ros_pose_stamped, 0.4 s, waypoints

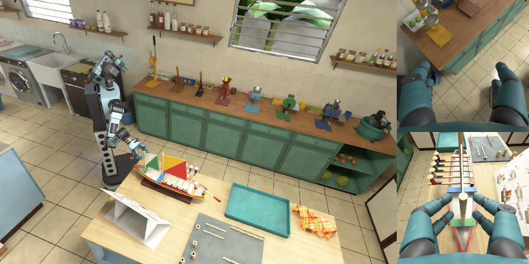R 197 -711 263, 55 -57 -61, -71 -70 1, 36, tips 19 -26 131, 19 26 131, -19 26 131, -19 -26 131. L 231 613 395, 62 10 -78, 8 -99 -7, 112, tips 19 66 131, 19 -66 131, -19 -66 131, -19 66 131. Base. Camera 81 -1806 1358, 34 70 -62, 92 -38 8
right_pose: {position: {x: 0.1971, y: -0.7105, z: 0.2629}, orientation: {x: 0.828, y: -0.346, z: 0.405, w: 0.175}}
right_gripper: {position: 0.0359}
right_thumb: {thumb_x: 0.0187, thumb_y: -0.0262, thumb_z: 0.1309}
right_index: {index_x: 0.0186, index_y: 0.0259, index_z: 0.1308}
right_middle: {middle_x: -0.0186, middle_y: 0.0264, middle_z: 0.1311}
right_ring: {ring_x: -0.0186, ring_y: -0.0257, ring_z: 0.1308}
left_pose: {position: {x: 0.2307, y: 0.6131, z: 0.3955}, orientation: {x: -0.943, y: -0.023, z: -0.329, w: 0.047}}
left_gripper: {position: 0.1117}
left_thumb: {thumb_x: 0.0186, thumb_y: 0.0661, thumb_z: 0.1310}
left_index: {index_x: 0.0186, index_y: -0.0661, index_z: 0.1310}
left_middle: {middle_x: -0.0186, middle_y: -0.0661, middle_z: 0.1310}
left_ring: {ring_x: -0.0186, ring_y: 0.0661, ring_z: 0.1310}
base: {forward: 0.0000, left: 0.0000, turn_left: 0.000}

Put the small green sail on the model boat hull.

right_pose: {position: {x: 0.1677, y: -0.6823, z: 0.2871}, orientation: {x: 0.828, y: -0.346, z: 0.405, w: 0.175}}
right_gripper: {position: 0.0593}
right_thumb: {thumb_x: 0.0187, thumb_y: -0.0382, thumb_z: 0.1309}
right_index: {index_x: 0.0186, index_y: 0.0379, index_z: 0.1308}
right_middle: {middle_x: -0.0186, middle_y: 0.0384, middle_z: 0.1311}
right_ring: {ring_x: -0.0186, ring_y: -0.0377, ring_z: 0.1308}
left_pose: {position: {x: 0.2309, y: 0.6129, z: 0.3955}, orientation: {x: -0.943, y: -0.023, z: -0.329, w: 0.047}}
base: {forward: 0.0000, left: 0.0001, turn_left: 0.000}
